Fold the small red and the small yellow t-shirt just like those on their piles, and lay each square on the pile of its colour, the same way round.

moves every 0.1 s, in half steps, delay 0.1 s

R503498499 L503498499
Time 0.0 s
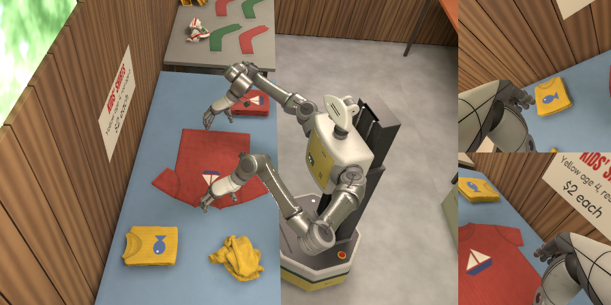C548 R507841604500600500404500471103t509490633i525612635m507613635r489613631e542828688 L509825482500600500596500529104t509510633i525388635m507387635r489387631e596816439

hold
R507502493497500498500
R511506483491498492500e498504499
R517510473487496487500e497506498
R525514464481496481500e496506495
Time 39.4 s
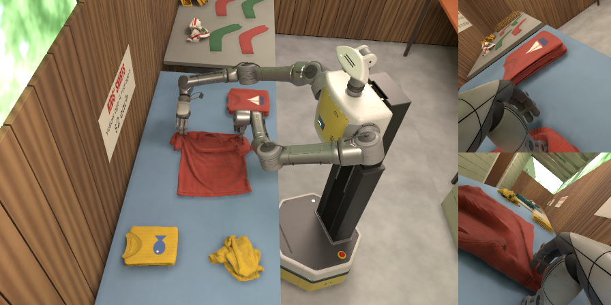C548 R461890641497594466491466406047t513518634i525583635m506581635r488580631e543822677 L536890638501600495507495400043t514478634i524419635m507420635r489418631e562817534

hold
R504492500 L502494497
R505486503 L502490497502500501500e494486501
R507480504503500499500 L503482499e492476502
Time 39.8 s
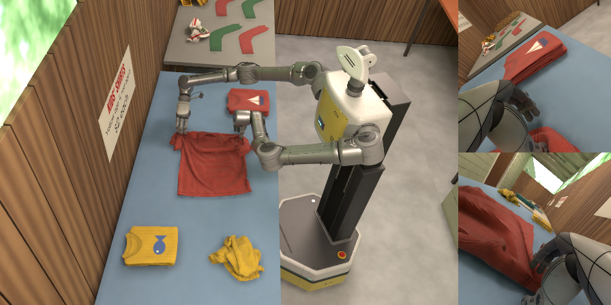C548 R461889642497594466491466406045t514520633i525582635m506581635r488582631e543821678 L536890638501600496507496400044t514479634i524419635m507419635r489418631e561816533

R506472506504500500500 L503476499502498501500e490474501
R505464508507502500500 L502468497e489474498
R507456504510504499500 L500460496503496499500e491478492
R510452499513506499500 L500456493504496500500e488472490
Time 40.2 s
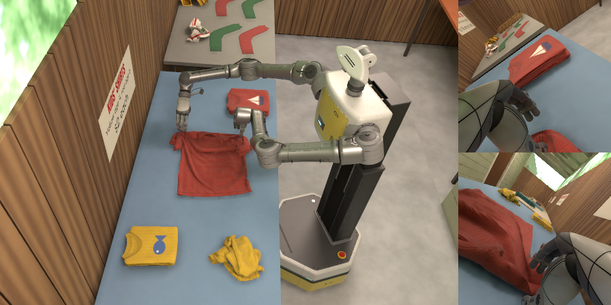C548 R462883644497596471490471405045t514520634i525582635m506581635r488582631e546817685 L536883638500600497509497400044t514479634i524419635m507419635r489418631e559810532

R517452496513508499500 L496456488504496500500e484460488
R521456492513510499500 L493458481503494499500e485456483
R524460489515512498500 L492460479503494499500
R525466487514512497500 L491464477502496501500
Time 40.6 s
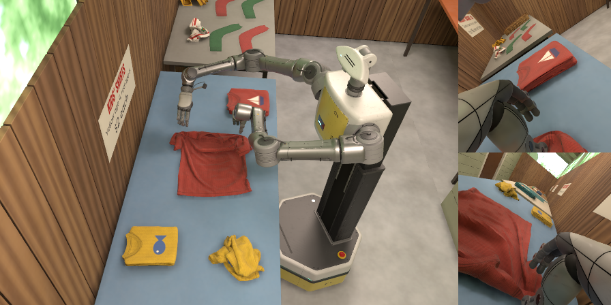C548 R466874643497598483482483403045t514520634i525582635m506581635r488582631e552809695 L534874635500600499513499401044t514479634i524419635m507419635r489418631e556802526

R523472486511512498500 L491470477502496501500
R520478487508510498500 L495476482
R515484491507506500500 L497482486500498500500
R510488495506504499500 L498488492500498500500
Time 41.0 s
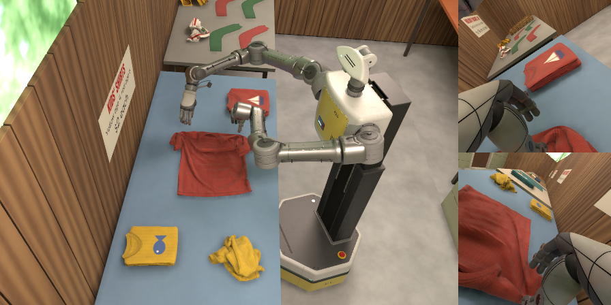C548 R469869641497600491475490404045t514520634i525582635m506581635r488582631e555804700 L532869631500600500515500401044t514479634i524419635m507419635r489418631e555799522

L500494496
hold
hold
hold
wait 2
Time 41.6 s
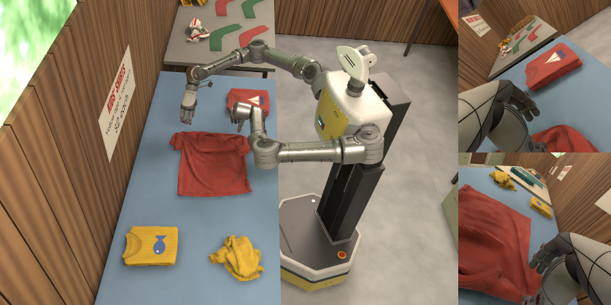C548 R470869641498600491474491404045t514520634i525582635m506581635r488582631e555803700 L532869631500600500515500401044t514479634i524419635m507419635r489418631e555799521

R500498500
hold
hold
hold
R507496497500504500500t500499500i500502500m500502500r500502500 L503498492t500501500m500499500r500499500
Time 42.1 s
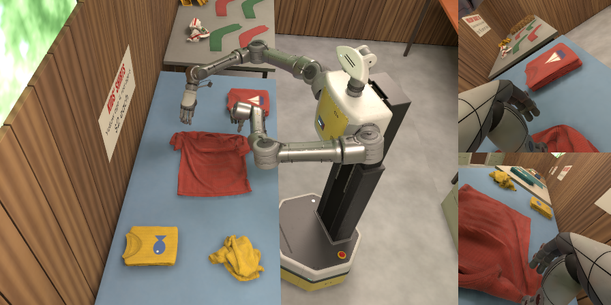C548 R469869641498600491474491404045t514520634i525582635m506581635r488582631e555803700 L532869630500600500515500401044t514479634i524419635m507419635r489418631e555799521

R509496496502510501500t500498500m500503500r500503500 L500498486t500502500i501498500m500498500r500498500
R514498497503516499500t499495500i500506500m500506500r500506500e511488512 L497498479t500503500m500497500r500498500
R517498496503520499500t500498500i500502500m500502500r500502500e510482514 L496498473i500498500m500498500
R518498497503524499500t499496500i500504500m500503500r500504500 L493498467500498500500t499504500i500497500m500497500r500497500
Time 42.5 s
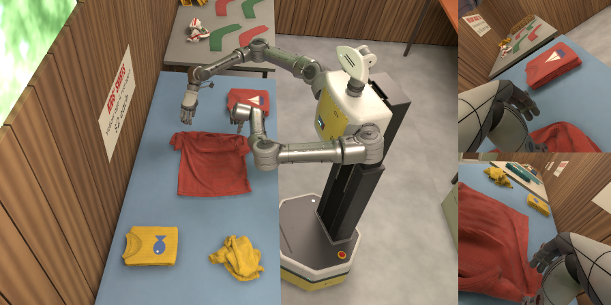C548 R471869641498600493467492406050t513518634i525584635m506585635r488585631e556801702 L531869628500600500515500401047t513481634i525417635m507417635r489417631e555799519

R519498496504528498500t500498500i500501500m500501500r500501500 L489498462t500502501i500498500m500499500r500498500
R520498494504530498500t499495500i500505500m500505500r500505500 L489500462500498500500t499504500i500496500m500496500r500495500
R521500492503530499500t500499500i500501500m500501500r500501500 L485500460500496500500t500501500i500499500m500499500r500498500
R523500491503530499500t499496500i500504500m500504500r500504500 L485500460t499504500i500496500m500495500r500496500
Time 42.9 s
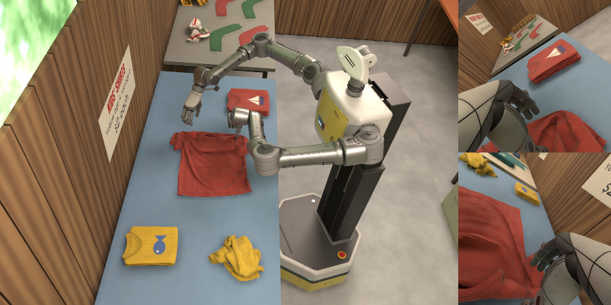C548 R474869640498600496448496415057t513514634i525588635m506588635r488588631e561796706 L528869620500600500517500401053t513484634i525414635m507415635r489414631e555798512

R523500491503530499500t500499500i500501500m500501500r500501500 L484500461500498500500t500501500i500499500m500499500r500499500
R524502489501530498500t499496500i500504500m500504500r500504500 L483502460500496500500t499504500i500496500m500496500r500496500
R523502491501532498500t500499500i500501500m500501500r500501500 L483502460500496500500t500501500i500499500m500499500r500499500
R523500491501532498500t499496500i500504500m500504500r500504500 L479502458500496500500t499504500i500496500m500496500r500496500
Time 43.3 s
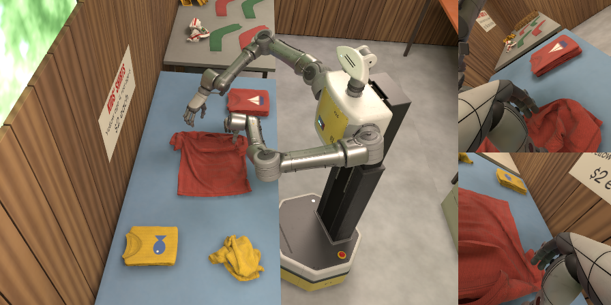C548 R479870638499600499428498431064t512511634i525592635m506591635r488592631e565796709 L523869611500600501520501402061t512488634i525411635m507411635r489410631e555798503

R524502489501530498500t500499500i500501500m500501500r500501500 L479502458500494500500t500501500i500499500m500499500r500499500e501494479
R522502488501530498500t499496500i500504500m500504500r500504500 L479502458500494500500t499503500i500496500m500497500r500497500
R522504488501530498500t500499500i500501500m500501500r500501500 L478502460500496500500i500498500
R524504489500530500500t499496500i500504500m500504500r500504500 L476504459500496500500
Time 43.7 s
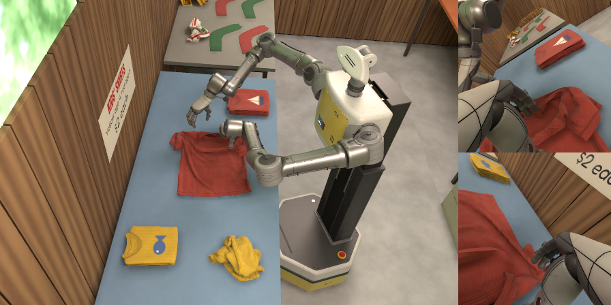C548 R483870636500600500415500447069t512509634i525594635m506594635r488594631e568800710 L519870603500600501523501403065t512490634i525409635m507408635r489408631e556797499

R524506489500530500500t499494500i500506500m500506500r500506500 L476506459500494500500
R523512486500532500500t498490500i500509500m500509500r500509500 L476514459500494500500
R524520485500530500500t498489500i500510500m500511500r500510500 L474522459500494500500
R522526483502528501500t498489500i500510500m500511500r500510500 L471530460499492502500
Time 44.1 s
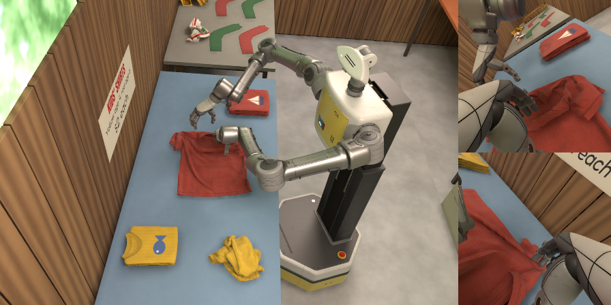C548 R489873634500600499404500472086t510500634i525602635m506602635r488603632e571811709 L512873593500600501527501404068t512491634i525407635m507407635r489406631e557799492

R521532482502528501500t499492499i500505500m500509500r500509500 L470538462499492502500
R521538482500526500500i500504499e497554475 L472544463500492500500
R521538482501524498500 L472544466500492500500
R517534485501520498500 L476540471500494500500
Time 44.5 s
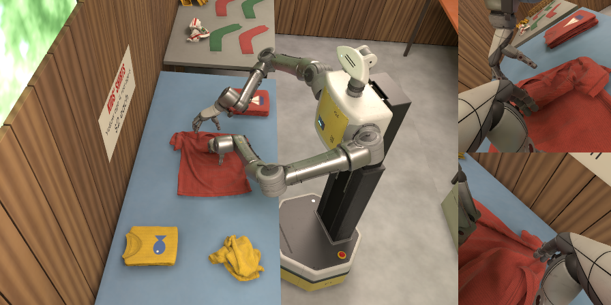C548 R493881630500600499400500492103t509490633i525610635m506612635r488613632e571823704 L505882585500600501533501406068t512491634i525407635m507407635r489406631e559804491

R516528486500518500500 L481532478499494502500e501512510
R513520491502514501500 L485522483499494502500e501510510
R509514494502508501500 L490514486e503514507
R506508494 L498508492e502510504
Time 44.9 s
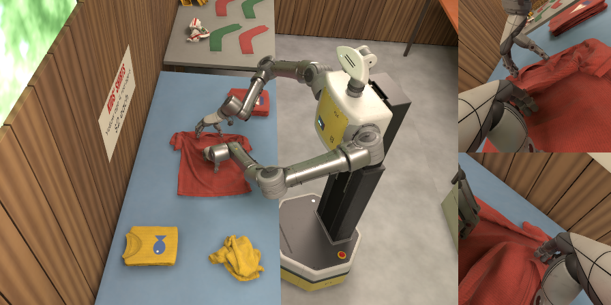C548 R495887628500600500400500505103t509490633i525612635m506613635r488613632e572830700 L500889580500600500537500407068t512491634i525407635m507407635r489406631e560807492

Le500502504
R503496499500500500500
R503496499
hold
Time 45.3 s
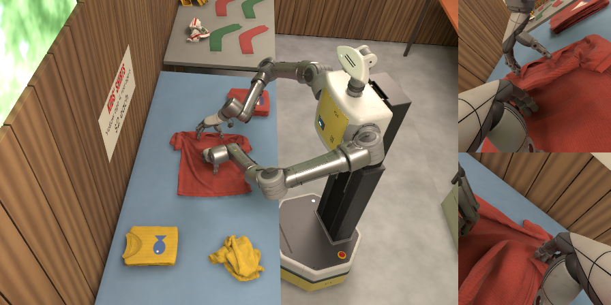C548 R496888628500600500400500505103t509490633i525612635m506613635r488613632e572830700 L500890580500600500537500407068t512491634i525407635m507407635r489406631e560807492

hold
R501502498 L501500498
R501506498 L501504498
R503510499 L503506499
R503512499 L503506499
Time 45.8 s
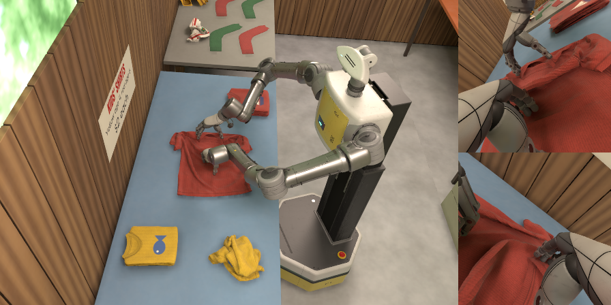C548 R496889627500600500400500505103t509490633i525612635m506613635r488613632e572831700 L500891580500600500537500407068t512491634i525407635m507407635r489406631e560808492

R503512499 L504506498
R503510499 L506506499
R503506499 L504504500
R501502498 L503502499
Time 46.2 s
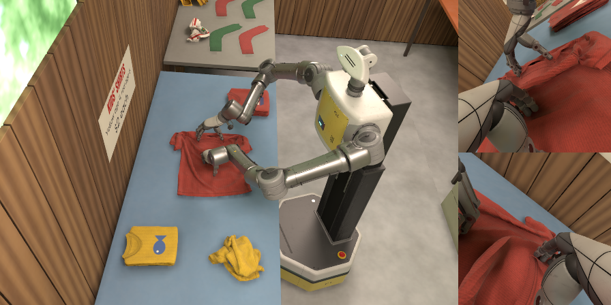C548 R496891628500600500400500505103t509490633i525612635m506613635r488613632e573832699 L500892580500600500537500407068t512491634i525407635m507407635r489406631e560809493

hold
hold
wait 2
L503500499
L503504499
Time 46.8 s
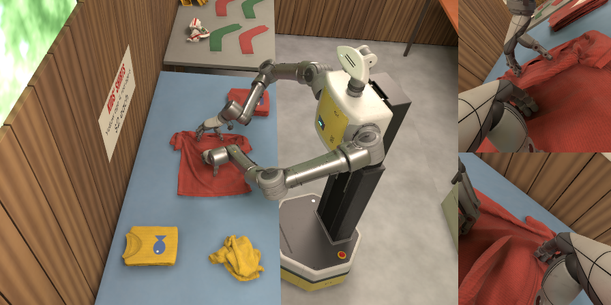C548 R496892628500600500400500505103t509490633i525612635m506613635r488613632e573833699 L500893580500600500537500407068t512491634i525407635m507407635r489406631e560809493

R503498499 L503506499
L504506498
L504508498i500499500
L504506498m499499500
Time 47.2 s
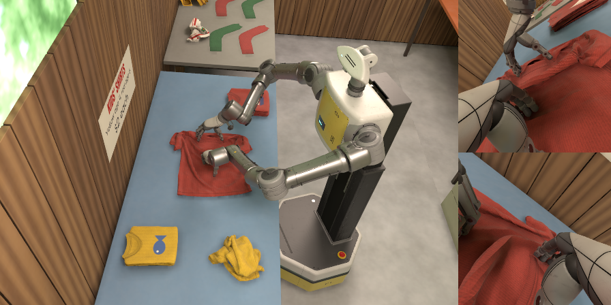C548 R496892628500600500400500505103t509490633i525612635m506613635r488613632e573833699 L500893580500600501537501407068t512492634i525407635m506407635r489406631e560810493

hold
Lm500498501
Lm500498501
hold
Li500499500
hold
R502498501 Li500498500
R502498508
R502500515
R500500519 L503504499m500497501
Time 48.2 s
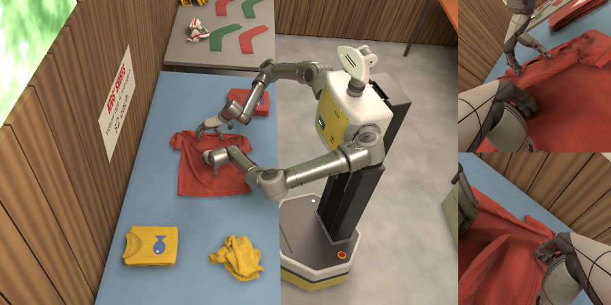C548 R496892630500600500400500505103t509490633i525612635m506613635r488613632e574832700 L500893580500600501537501407069t512492634i525406635m507407635r489406631e560810493

R500502519
R503502518
R503500518
R502500520
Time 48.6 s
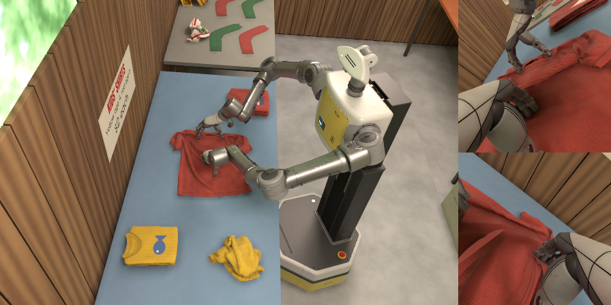C548 R496892634500600500400500505103t509490633i525612635m507613635r488613632e576830703 L500893580500600501537501407069t512492634i525406635m507407635r489406631e560810493

R502500520 L504506498
R502500520
R500500519 Lm499496501
R500500519 Li500500501
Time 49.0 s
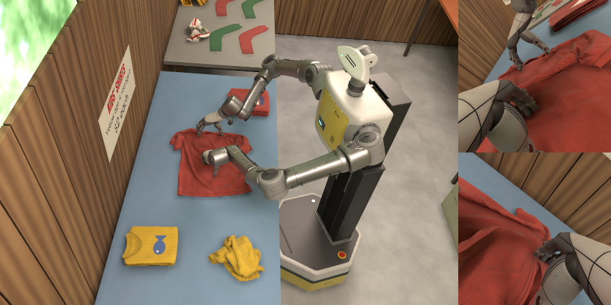C548 R495893638500600500400500505103t509490633i525612635m507613635r488613632e578828705 L500893580499600501537501407069t512492634i525406635m506407635r489406631e560810493

R501500517
R502500520
R502500520
R502500520i499500500 Lt500494500m500501500r500503500
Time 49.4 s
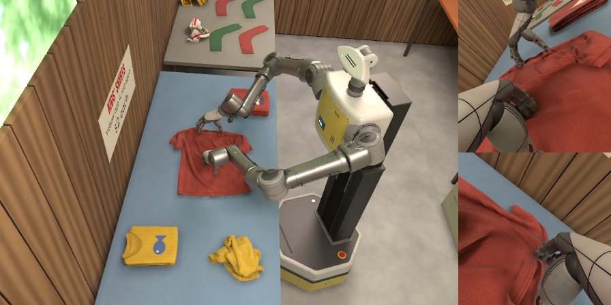C548 R495893642500600500400500505103t509490633i525612634m507613635r488613632e579826707 L500893580499600501537501407069t512492634i525406636m506406635r489406631e560810493

R502500520 Lt501487500i500504500m500504500r500504500
R502500520 Lt501481498i499508499m500506499
R500500519i499498500m499500500 Lt501485498r500503500
R500498519i499496501 Lt500491499i500507499m500506500r500505500
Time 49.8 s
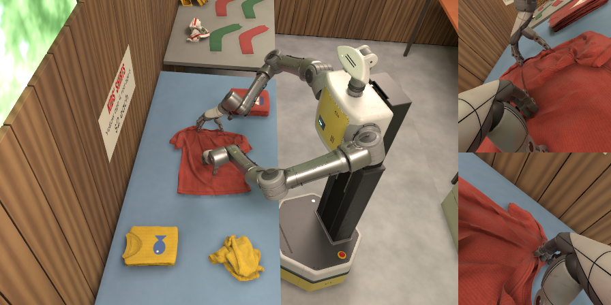C548 R495893646500600500400500505103t509490633i525613634m507613635r488613632e581824709 L500893580500600501537501407054t514480633i524409636m506409635r489410631e560810493

R501498517i499495501 L502504497t499498500i500506500m500506500r500507500
Ri500494502 L503504495t499501501r500507500
R503500502i500493502 L503506495t499502501i500503500m500505500r500505500
Ri500492502 Lm500504500r500504500
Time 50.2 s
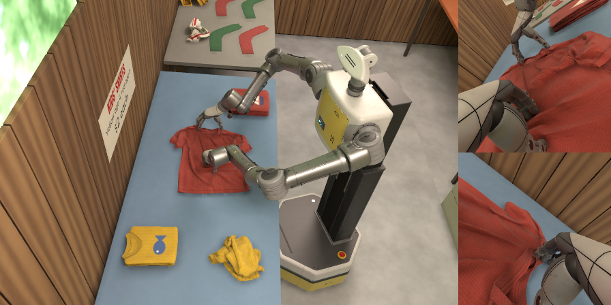C548 R495893649499600500400499505103t509490633i525609635m506612635r488613632e582822710 L500893580500600501537501407045t514475633i524413635m506414635r489417631e560810493

R503500499i499492502 Lt499503500r500503500
Ri499492502
Rm500501500 Lm500503500r500502500
Ri499493501
Ri499494501
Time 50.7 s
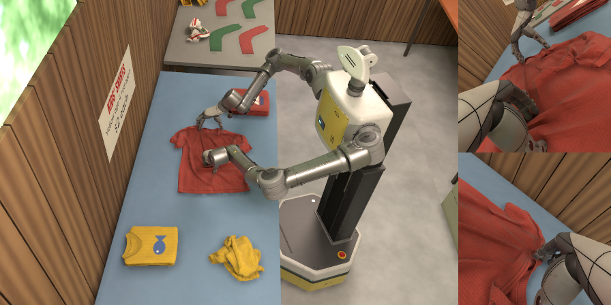C548 R495893649499600500400499505102t509490633i525604637m506612635r488613632e582822710 L500893580500600501537501407046t514477633i524414635m506416635r489421631e560810493

Lt499502500
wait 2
R503490499i499496501 L503496495t499502501
R503474499t500501501m500499500r500499500 L503482495
R498458496t500500501 L502466497498498499500
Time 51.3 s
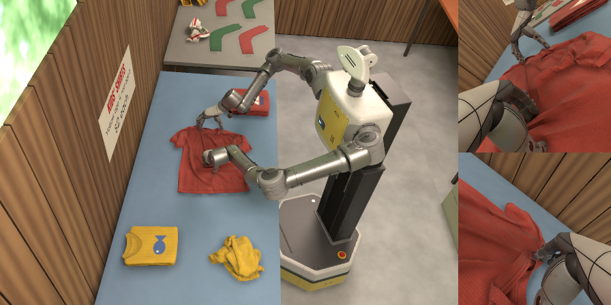C548 R495892649499600500400499505101t509490633i524601637m506613635r488613632e582821710 L500893580500600501537501407046t514478633i524414635m506417635r489421631e560810493

R496446488501500498500t501505501i501504499m500498500r500498500 L507454497498496499500
R484446469501496498500i501507498m500496500r500496500 L518456487498490499500t500502500i500499500m500498500r500497500
R473452445500492500500t500509502i501504499m500497500r500493500 L529464481498484499500i500501500r500496500
R469464430500492500500t500498500i501505498m500499500r501500500 L535474475500480500500t499506500i500498500m500495500r500491500
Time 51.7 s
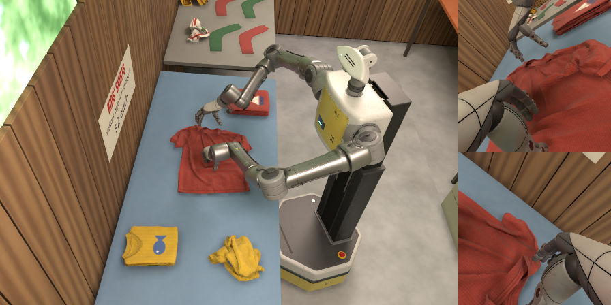C548 R493882646500600500400500504097t509493633i524603637m506611635r488611632e578817711 L501885579501600499541499409047t514480634i524415635m506418635r489421631e560805489

R467472425500490500500t500499500i500500499m500497500r500499500 L538480474500480500500t500502500i500501500m500499500r500496500
R467478425500490500500t500501499i500496499m500494500r500496500 L538484474500480500500
R468482427500490500500t501507500m500491500r500492500e441516451 L539488475500480500500t501497500r500502500
R470484424500490500500t502510500i500493500m500489500r500490500 L537490476500480500500t500499500r500503500
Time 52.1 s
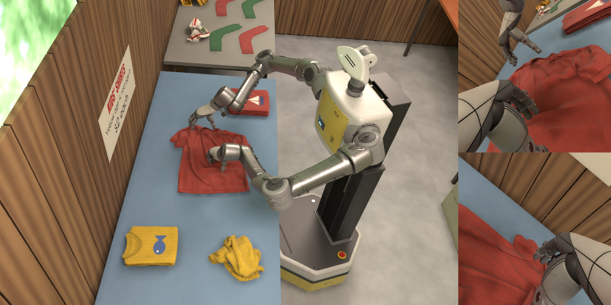C548 R485876629501600500400501496091t510496634i525603636m506605635r488606632e563821699 L510880573500600499556499417051t513483634i524415635m506415635r489415631e566809476

R470484424500490500500t502510500i500495500m501489500r500490500 L537490476500480500500t501489499i500505500m500502500r500505500e522518469
R471486422499488502500t502509500i500493500m501489500r500489500 L537492476500480500500t500499500i501501500m500501500r500501500e521514471
R471490422499490502500t501509500i500495500m500495500r500490500 L537492476500480500500t501497500i501504500m500504500r500503500e524522473
R474492422500490500500t501509500i500493500m500495500r500495500 L537494476500482500500t500499500i500504500m500504500r500503500e525524476
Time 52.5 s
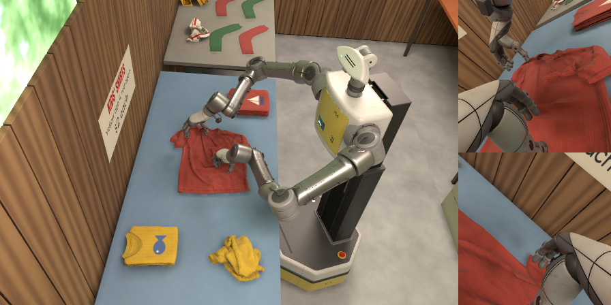C548 R478873614501600500401501489071t511507634i525596635m507593635r489594632e555824690 L516878568500600499567500426043t514477634i525418635m506417635r489419631e570812470

R477492421500490500500t501508500i500494500m500495500r500495500 L536496478500482500500m500504500r500504500
R480494421499490502500t500502500r500495500 L535498479500482500500i500504500m501504500r500503500
R481496419499490502500t500502500i500495500m500495500r500495500 L533498481500482500500t501489498i500506499m500503500
R483500418499490502500t501503500i500495500m500495500r500495500 L532500483498482499500t500501500i500501500m500500501
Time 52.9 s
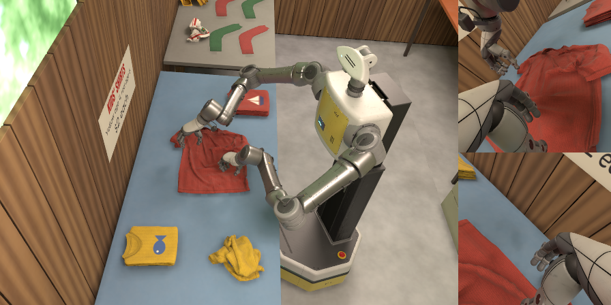C548 R472872597501600500402501481055t513516634i524589635m507587635r489587632e546827677 L524877563500600500577500436038t514476634i525422635m506421635r489422631e576818465

R485504419499490502500i500495500m500495500r500495500 L530504483498484499500t500497500i500502500m500501500
R485510419499490502500t501504500i500495500m500495500 L529508485500484500500t499505501i500498501
R488516419499492502500t501504500i500495500m500496500r500496500 L529510485500484500500m500501500
R490518420499492502500t501504500i500495500e477506428 L529512485500486500500
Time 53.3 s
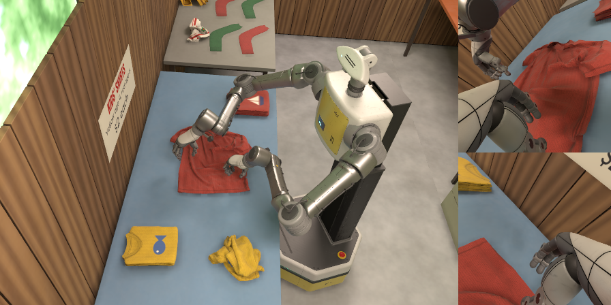C548 R468874577501600500404501473045t513519634i524582635m507580635r489580632e538831658 L531879559500600500586500448034t515474634i525424635m506423635r489423631e582825462

R488522421500492500500t500507499i500496500m500498500r500498500 L527514487500486500500t500501500
R489526424500492500500t502522495i499488498m500493498 L524516489500486500500
R492528426499492502500t500501500i500498500m500498500r500499500 L523520491498488499500
R496526436499494502500t500504500i500496500m500498500 L520518491498490499500
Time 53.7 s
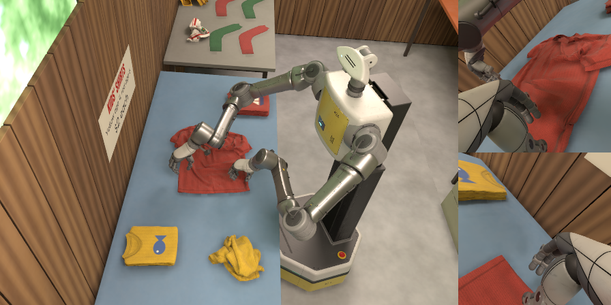C548 R465880559502600500406502467024t516533632i524573635m507575634r489578632e535832642 L536882556500600500591500458036t514475634i525424636m506423635r489423631e587830461

R498524447499494502500t498490502i501505501m500503501 L516514494500492500500e510512499
R498518458 L514512497500494500500e507510500
R499512471499498502500 L511508498500494500500e504508500
R501506487i500501500 L506504499
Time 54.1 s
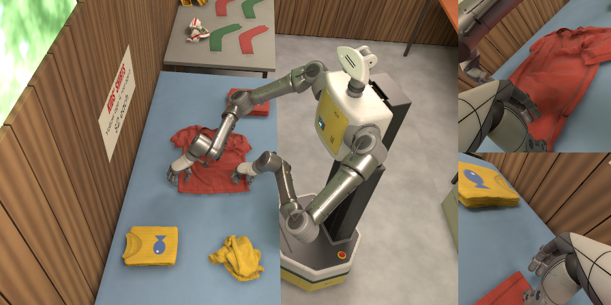C548 R464885549501600500407501464033t515527634i525576635m507576635r489577632e534833634 L539885555501600500593499463036t514475634i525424636m506423635r489423631e589833461

hold
hold
hold
hold
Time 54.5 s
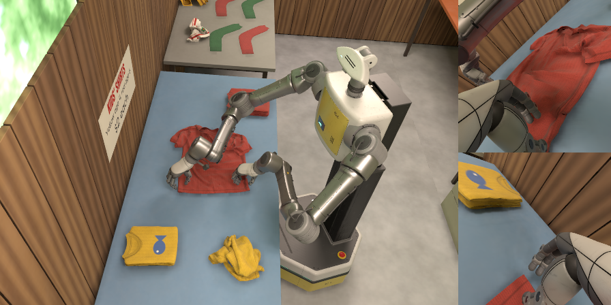C548 R464886547501600500407501463036t514525634i525577635m507577635r489577632e534834633 L539886555501600500593499464036t514475634i525424636m506423635r489423631e589833461

hold
R501500503 L500498500
hold
R503498502
L502500501
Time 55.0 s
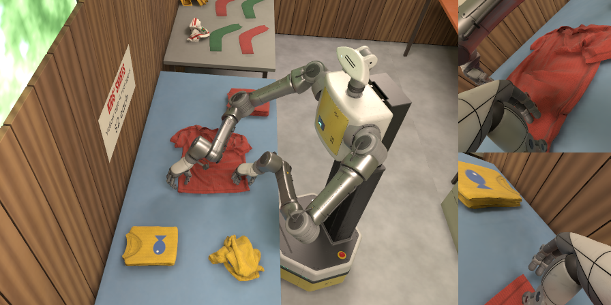C548 R464886547501600500407501463036t514525634i525577635m507577635r489577632e535834633 L539886555501600500593499464036t514475634i525424636m506423635r489423631e589833461

hold
R502500501
R502506501 L504504500
R502512501 L504512500
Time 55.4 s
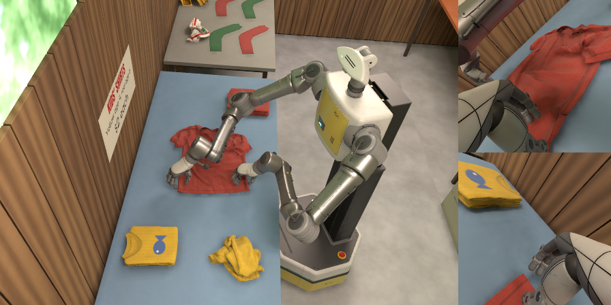C548 R464886548501600500407501464036t514525634i525577635m507577635r489577632e535834633 L539886555501600500593499464036t514475634i525424636m506423635r489423631e589833461

R503514502 L504516500
R503514502 L507516500
R501514503 L507516500
R501514503 L506516499
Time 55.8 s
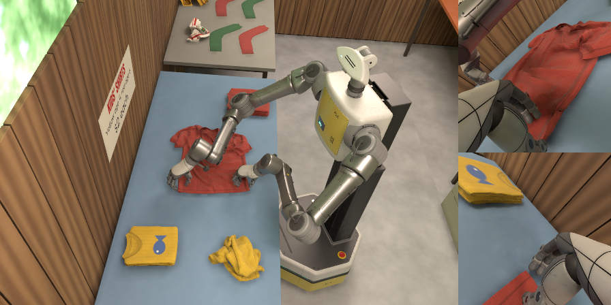C548 R464890548501600500407501463036t514525634i525577635m507577635r489577632e536835633 L540890555501600500593499464036t514475634i525424636m506423635r489423631e590835461

R502514501 L506516499
R502514501 L507514500
L504508500
hold
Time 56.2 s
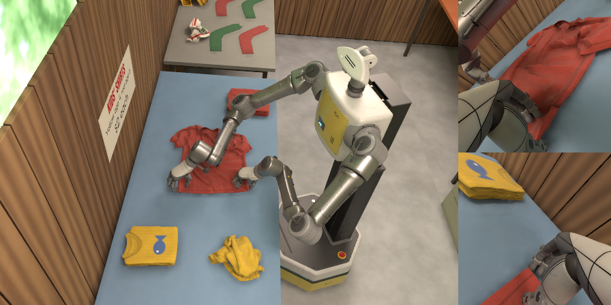C548 R464893548501600500407501463036t514525634i525577635m507577635r489577632e536837632 L541893555500600500593500464036t514475634i525423636m506423635r489423631e592838462

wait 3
R502502501 L503504499
hold
Lm501500500
Rt500499501
hold
Li501500499
hold
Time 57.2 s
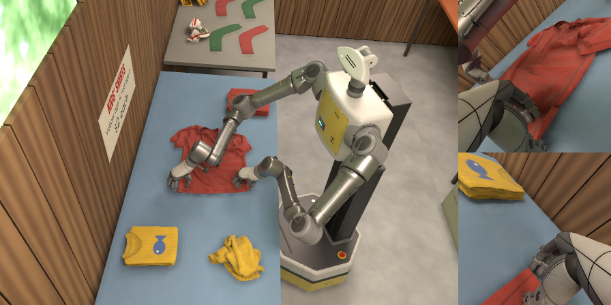C548 R464893548501600500407501463035t514525634i525577635m507577635r489577632e536837632 L541893555500600500593500465036t514475634i525424635m507423635r489423631e593838462

Rt500502500i500498500m500498500r500498500 Lt500499500i500502500m500501500r500502500
R505502503t500504499m500499500r500495500 L502504501t500493499i499503500m499502500r500504500
R508502503t501514497i500493499m500497499r500494500 L499504502t502476493i498512497m499507498r500505500
R508502503t500503500i500498500m500498500r500498500 L496504502t504461484i498522493m499512496r500504500
R508502503t500503500i500496500m500495500r500497500 Lt505461481i498524492m500513496r500503500
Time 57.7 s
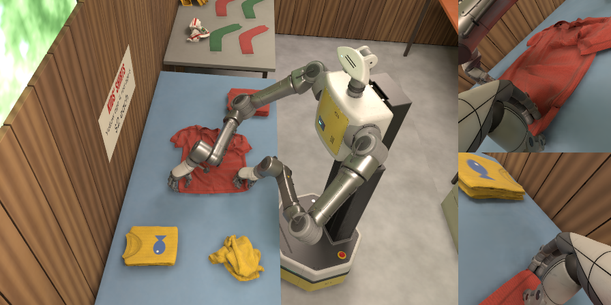C548 R465893548501600500407501464026t516532633i525572635m507575635r489572632e537837632 L540893555500600500593500464016t517462631i524430633m506428634r489427631e592838462

R508500503i500497500 L497500501t502475487i499517494m500510497r500504500
R508502503t500500501i500495500m500495500r500496500 L496500502t501480490i498517494m500507499r500504500
R508502503t500500501i500496500m500495500r500496500 L495502504t501480490i497519493m500506499r500505500
R508502503t500500501i500496500m500495500r500495500 L496502502t501480489i497521492m500507498r500505500
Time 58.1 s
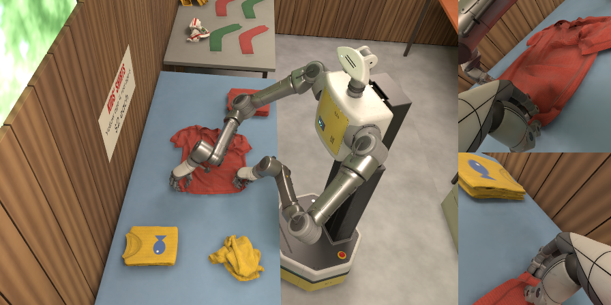C548 R466893549501600500407501463017t516535633i525568635m507569635r489569632e537838633 L539894556500600500593500464000t520447626i524435633m506438632r489432631e591838463

R507504504t500501501i500495500m500495500r500494500 L496504502t501478488i497522491m500507498r500505500
R507504504t500501501i500495500m500495500r500494500 L494504501t502478488i498523491m500508498r500504500
R510502504t500501501i500495500m500495500r500494500 L494504501t502477487i498524490
R508504503t500501501i500495500m500495500r500494500 L494506501t502477487i498525490m499508497r500502500
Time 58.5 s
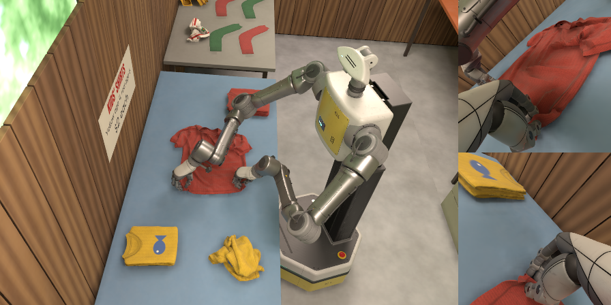C548 R467893549501600500407501463006t517540633i525562635m507563635r489562632e538838635 L538893556500600500593500464000t520446627i529437634m507439633r489438631e591837463

R508504503t500501501i500495500m500495500r500494500 L497504505t502476487m499510496r500503500
R510504504t500502501i500495500m500495500r500494499 L498502503t502476486i489518492m499511496r500504500
Rt500502501i500494500m500494500r500494499 Lt502476486i489519492
R503504502t500503500i500493499m500494499r500495500 L500504500t502476485i489521491m500511495r500503500
